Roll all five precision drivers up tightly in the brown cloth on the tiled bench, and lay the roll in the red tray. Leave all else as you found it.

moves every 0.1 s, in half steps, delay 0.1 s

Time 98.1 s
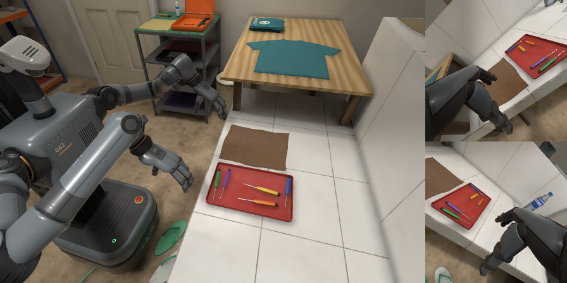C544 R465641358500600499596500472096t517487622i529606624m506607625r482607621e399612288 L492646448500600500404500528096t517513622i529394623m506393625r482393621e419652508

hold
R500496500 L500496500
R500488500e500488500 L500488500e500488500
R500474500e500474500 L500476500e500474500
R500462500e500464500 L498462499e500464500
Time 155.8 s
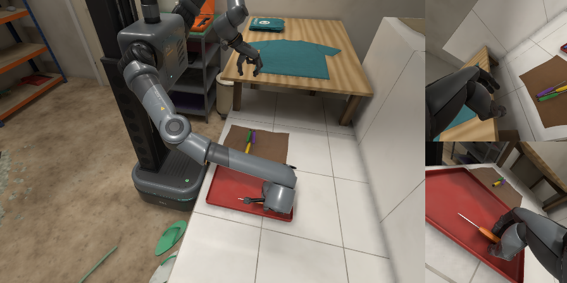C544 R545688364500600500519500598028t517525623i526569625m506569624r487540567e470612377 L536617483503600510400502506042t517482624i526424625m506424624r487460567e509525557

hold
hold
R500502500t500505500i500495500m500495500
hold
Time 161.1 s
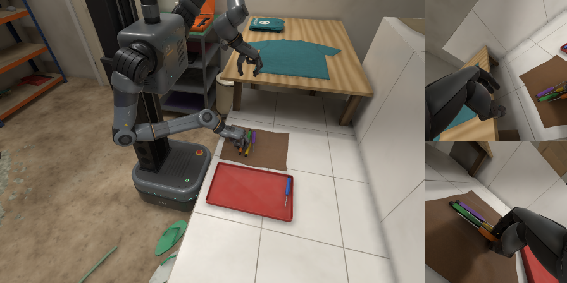C544 R529686438533594490591466478010t517532623i525559625m506559625r487542557e405653425 L536617483503600510400502506042t517482624i526424625m506424624r487460567e509525557

hold
R503502499t502514496i499493498m500494497
R505500498t501508498i500498499m500498498r500499504
R505498498t501500500i500503500m500503500r500498508
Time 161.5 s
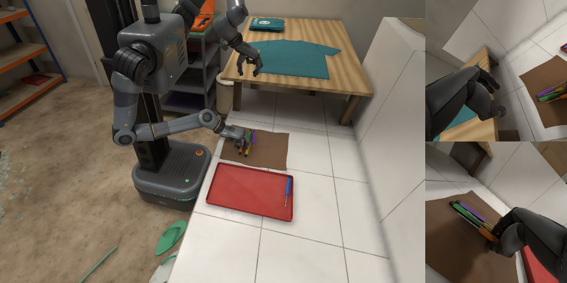C544 R529686438533594490591466478011t517532623i525560625m506559625r487542557e405653425 L536617483503600510400502506042t517482624i526424625m506424624r487460567e509525557

R501496498t500497500i500504500m500505500r500499507
R493480501i500504500m500504500r500500506
R491464500r500500503
R507460481503502504500i500501500
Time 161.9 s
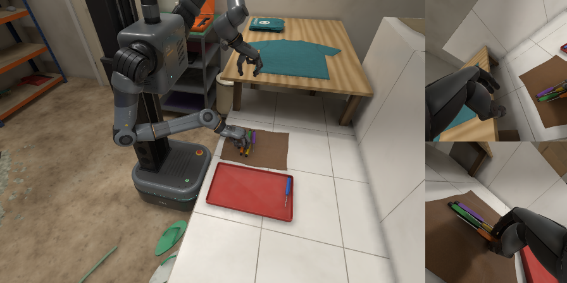C544 R529683438533594490591466478018t517530623i525564625m506564624r487541565e405653425 L537617483503599510400502506042t517482624i526424625m506424624r487460567e509525557

R526470457503502508500
R546478432503502511500
R559480416506504514500
R565482410506504514500e586502447
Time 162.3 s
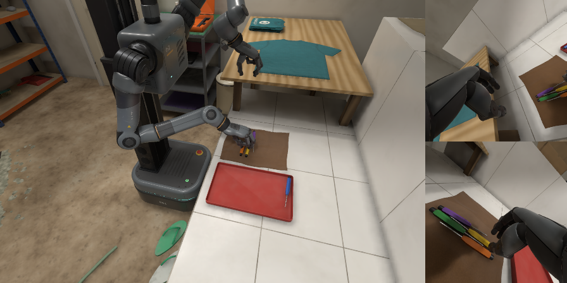C544 R536677427527596492593472476019t517529623i525565625m506564624r487540566e416655418 L536617483503600510400502506042t517482624i526424625m506424624r487460567e509525557

R566484410506504514500e584494446
R566492408506504514500e584488451
R566498410506504514500e581484456
R565506410504506513500
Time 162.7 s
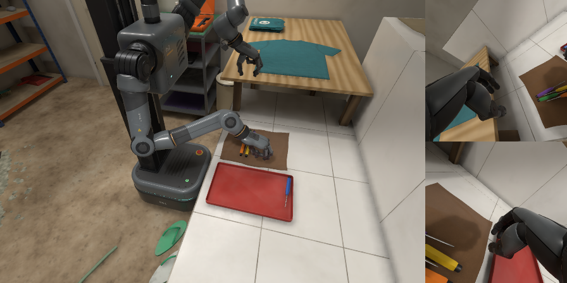C544 R550675408515599496595484472019t517529623i525564625m506564624r487540566e435653407 L536617483503600510400502506042t517482624i526424625m506424624r487460567e509525557

R565510410504506513500
R565512410504504513500
R563514413505504512500
R550512429504504509500
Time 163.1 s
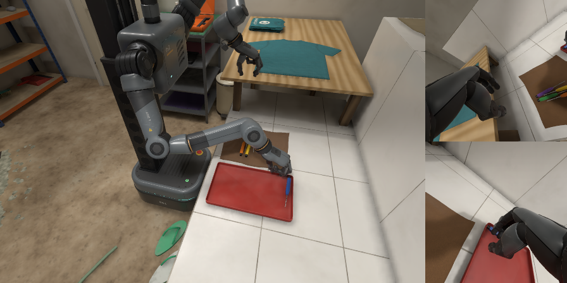C544 R564678390504600499595496469019t517529623i525564625m506564624r487540566e452646400 L536617483503599510400502506042t517482624i526424625m506424624r487460567e509525557

R536510449502502505500
R518504473499502502500
R506502492
hold
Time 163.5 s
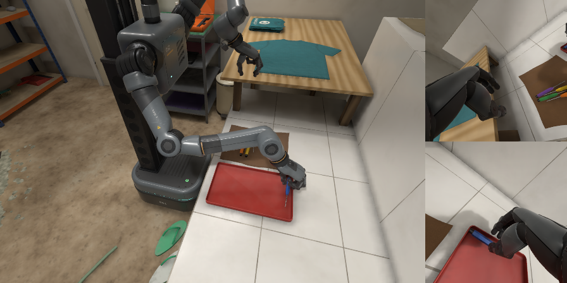C544 R570680380500600500594500467019t517529623i525564625m506564624r487540566e459642399 L537617483503599510400502506042t517482624i526424625m506424624r487460567e509525557

R499502502500500500500
hold
R499500502498500499500
R495504513495498488500
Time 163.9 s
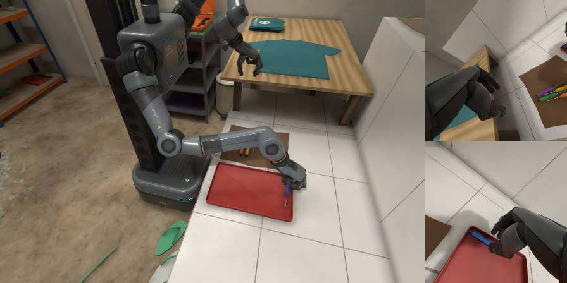C544 R570680381501600499594499467019t517529623i525564625m506564624r487540566e459643399 L537617483503599510400502506042t517482624i526424625m506424624r487460567e509525557

R492510525491498478500
R491514527491498478500
R492516520493498483500
R496518512
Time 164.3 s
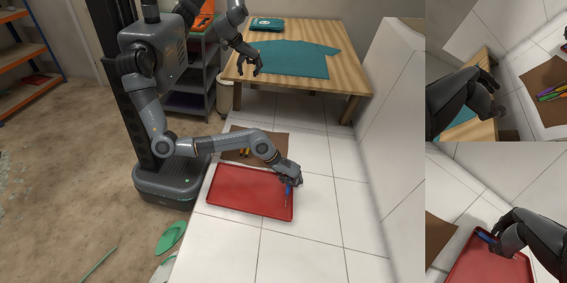C544 R569683386515599495594484469019t517529623i525564625m506564624r487540566e450648402 L536617483503600510400502506042t517482624i526424625m506424624r487460567e509525557

R498520504499500497500
R495514502
R487508504
R481504506m500499500
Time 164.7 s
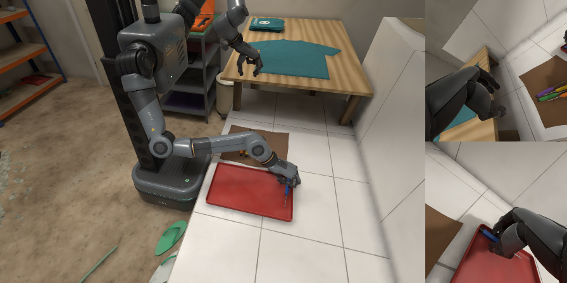C544 R568685386516599494594483469019t517529623i525565625m506565624r487540566e448649403 L537617483503600510400502506042t517482624i526424625m506424624r487460567e509525557

R481504506
R482506504i500499500
R482504504
R484500505
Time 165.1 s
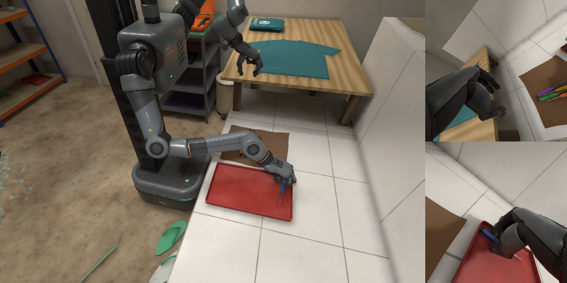C544 R564685387517598494593482469019t517529623i525564625m506564624r487540566e445650404 L536617483503600510400502506042t517482624i526424625m506424624r487460567e509525557

R487496504
R498490499503500508500
R512486495506500514500
R523488490507500522500
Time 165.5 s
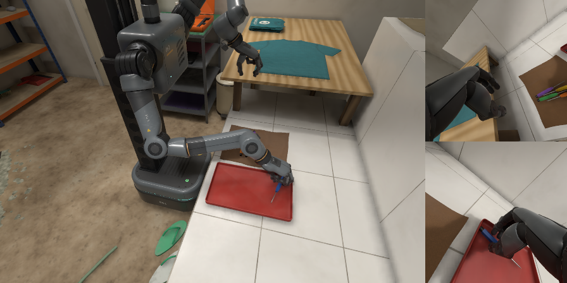C544 R563683387511599496594488469018t517529623i525564625m506564624r487540566e446649403 L536617483503599510400502506042t517482624i526424625m506424624r487460567e509525557

R526490489508500524500
R519492494
R507494499502500505500
hold
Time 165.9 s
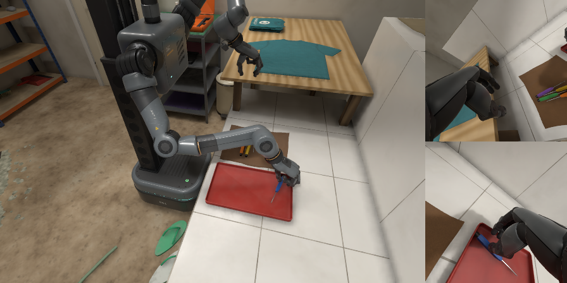C544 R567682386500600500595500468018t517529623i525564625m506564624r487540566e455645401 L537617483503599510400502506042t517482624i526424625m506424624r487460567e509525557

hold
hold
R498500499500502500500t500497500i500503500m500503500
R494496499500510500500t500495500i501505500m500505500
R490494502501518498500
